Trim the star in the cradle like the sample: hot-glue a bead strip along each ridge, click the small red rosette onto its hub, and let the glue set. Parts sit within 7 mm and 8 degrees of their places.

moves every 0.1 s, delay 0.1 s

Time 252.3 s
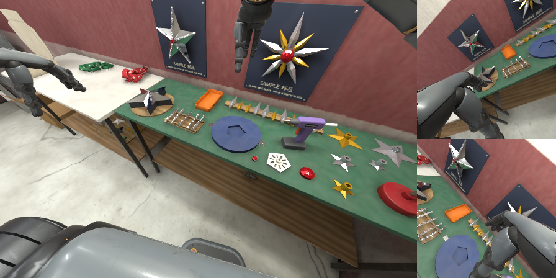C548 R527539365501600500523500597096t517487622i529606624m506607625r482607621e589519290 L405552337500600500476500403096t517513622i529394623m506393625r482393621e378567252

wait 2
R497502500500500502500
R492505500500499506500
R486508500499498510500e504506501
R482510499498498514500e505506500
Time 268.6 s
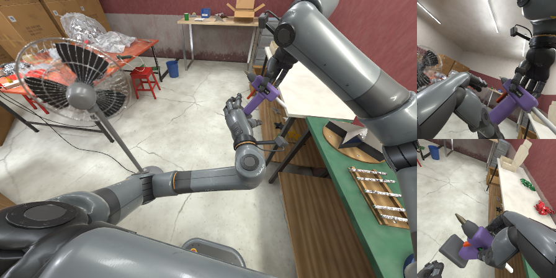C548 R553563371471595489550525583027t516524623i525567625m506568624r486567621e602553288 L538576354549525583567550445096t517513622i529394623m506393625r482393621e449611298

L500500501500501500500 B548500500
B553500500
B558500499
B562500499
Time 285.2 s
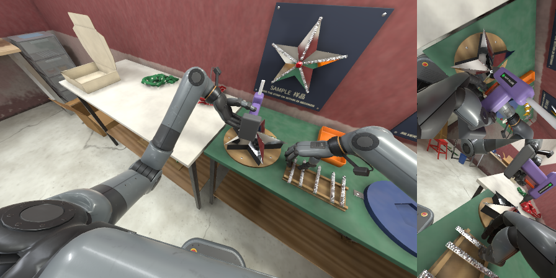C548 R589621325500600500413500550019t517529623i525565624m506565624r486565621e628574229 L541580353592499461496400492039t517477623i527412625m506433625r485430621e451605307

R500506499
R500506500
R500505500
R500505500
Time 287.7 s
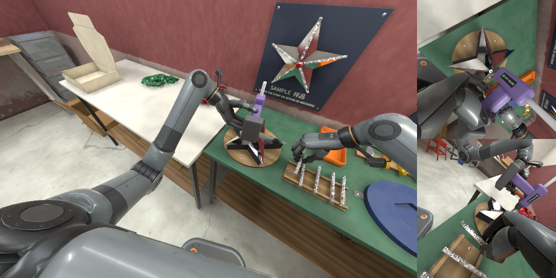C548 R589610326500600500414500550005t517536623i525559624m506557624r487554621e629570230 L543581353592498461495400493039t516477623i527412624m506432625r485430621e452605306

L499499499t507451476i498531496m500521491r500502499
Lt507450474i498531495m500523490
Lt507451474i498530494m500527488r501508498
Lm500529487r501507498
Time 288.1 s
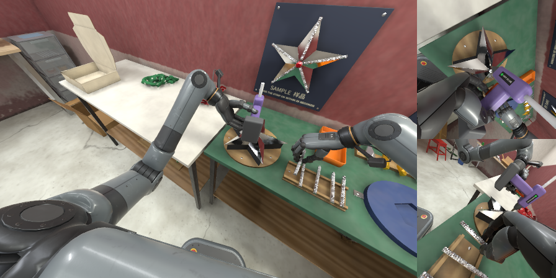C548 R589610326500600500414500550005t517536623i525559624m506557624r487554621e629570230 L543581353592498461495400493033t516473623i527417625m506430626r485430620e452606306

hold
L499500500t508452473i498529494r500506499
L495501504501500500500
L491503509
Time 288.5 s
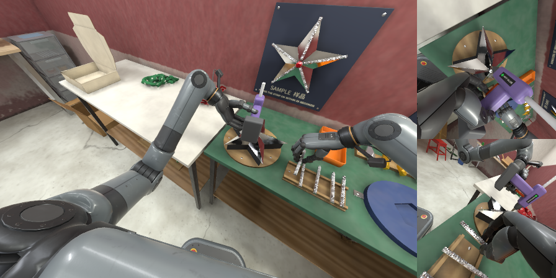C548 R589610326500600500414500550005t517536623i525559624m506557624r487554621e629570230 L543581353592498461495400493033t516473623i527418625m506431626r486432620e452605306

L490503512
L490503512
L491503512i498529494r500504499
L491503512
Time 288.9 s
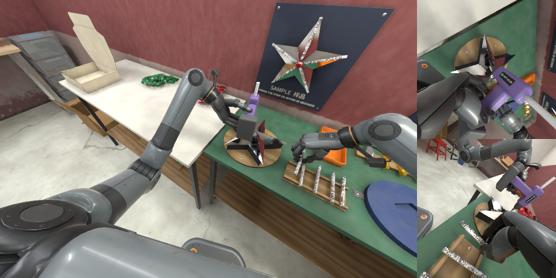C548 R589610326500600500414500550005t517536623i525559624m506557624r487554621e629570229 L539583358592498461495400493033t517473623i527417625m506431626r486432621e451605307

L490503512
L490503511
L490502511
L490502512
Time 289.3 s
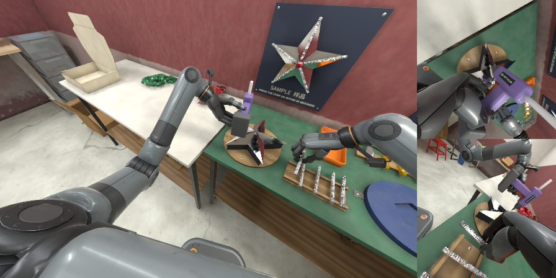C548 R589610326500600500414500550005t517536623i525559624m506557624r487554621e629570229 L535584363592498461495400493033t517473623i527417625m506431626r486432621e449603309

L490503512
L491503512
L491503512
Rt501513496m500497499r500496498 L491503511
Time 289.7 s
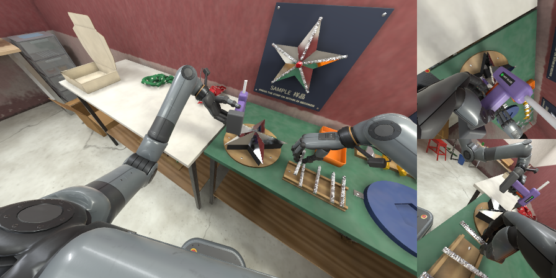C548 R589610326500600500414500550005t517536623i525559624m506557624r487554621e629570230 L531586368592498461495400493033t517473623i527417625m506431626r486432621e448601310

L490503511
L491502511
hold
Rr500498499 L498500501
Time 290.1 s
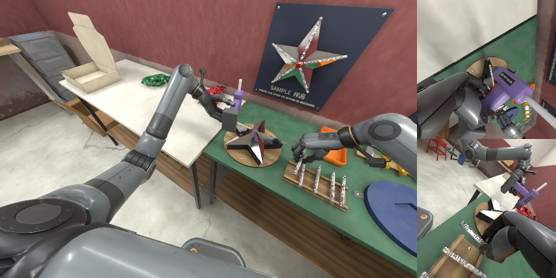C548 R589610326500600500414500550005t517536623i525559624m506557624r487554620e629570230 L527587374592498461495400493033t517473623i527417625m506431626r486432621e447599312

L500499499
hold
R500498500 Lt507454475i498527494m500525488
R498487501500502500500 Lt506459481i499523496m500523490r500503499
R496477504500504500500t500512496m500498499 Lt505466486i499518497m500521491
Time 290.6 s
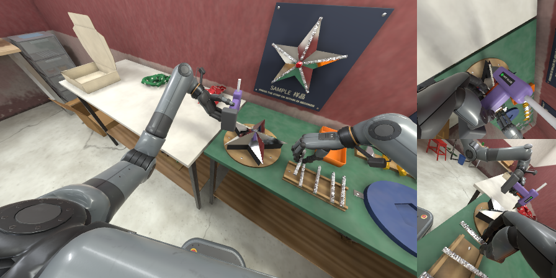C548 R589610326500600500413500550005t517536623i525559624m506557624r487554621e629570230 L526587374592498461495400492033t517473623i527417625m506431626r486432621e447599312

R491479509500510499500 Lt504473490i500514498m500519492r500502500
R486486515500516497500t500511496 L499497500t502480494i501510499m500517493r500501500
R483493518500518497500i499493497 L500488500t501484496i501507500m500516494e494493505
R482498519500519497500 L498476499500499500500t500485497i501507500m500515495r500499500e489488508
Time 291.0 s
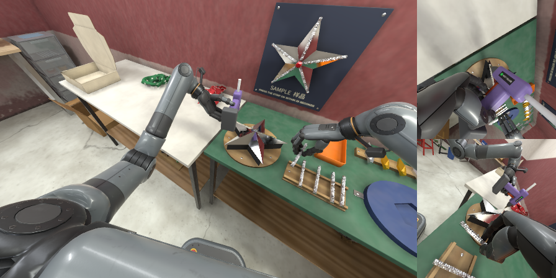C548 R586602330502600500422502562006t517536623i525559624m506557624r487554621e630567233 L526587374592498461495400493035t518474623i527415625m506431625r486432621e447599312

R482500518500519497500 L488468494500497500500t500485497i501508500m500514495e482491504
R482499518501519497500 L476466488500494500500t501485497i501507500e470495498
R482499518501519497500 L463478482500490500500i501507500r500501500e461506486
R481500518500519497500 L455490477500488500500t501485497i501506500
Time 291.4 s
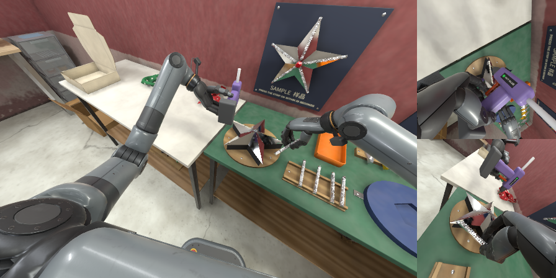C548 R578602339507600498445505583006t517536623i525559624m506557624r487554621e628569243 L520574371595499468496400492038t517477624i527414625m506433625r485432621e434596312

R482500519500519497500 L451498475500487500500i501506500m500512496
R483500519501519497500 L451499475500487500500t501486497i501507500
R483500518501519497500 L453500476500488499500i501507500r500499500
R482500518500519497500 L457499477500489499500i501507500
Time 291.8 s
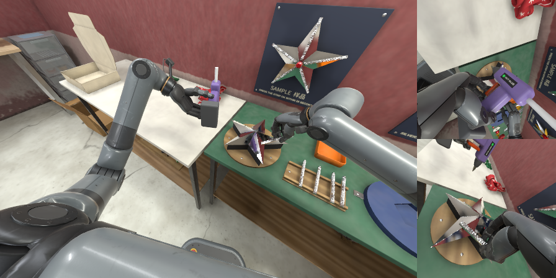C548 R572602346510599496467507594006t517536623i525559624m506557624r487554621e625573252 L502574362599499485498400492038t517478624i527413625m506433625r486433621e422603300

R483499519500519497500 L466499482500491500500i501507500m500511496
R483500519500519497500 L476500488500494500500i501507500
R483500519500519497500 L488500495500497500500i501507500r500501500
R483500519501519497500 L496500499i501507500
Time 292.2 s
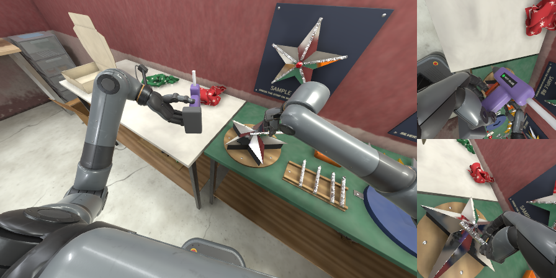C548 R565602354512599493496508600006t517536623i525559624m506557624r487554621e617576267 L488573355600499498498400491038t517477624i527413625m506433625r486432621e414607288

R483500519501519497500 Li501507500
R483500518500519496500 Li501507500r500499500
R483499518500518496500 Li501507500
R483500518500518497500 Li501507500
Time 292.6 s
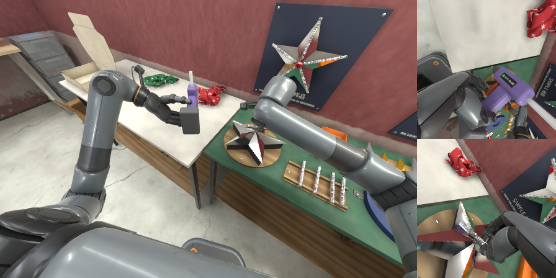C548 R557602362514598489524507597006t517536623i525559624m506557624r487554621e606576280 L487574355600499499499400492038t517477624i527413625m506433625r486433621e413607287

R483500519500519497500 Li501507500r500501500
R483500519501519497500 Lt501487497i501507500
R483499518501519497500 Li501507500
R483501518500518497500 L500499499i501507500r500499500
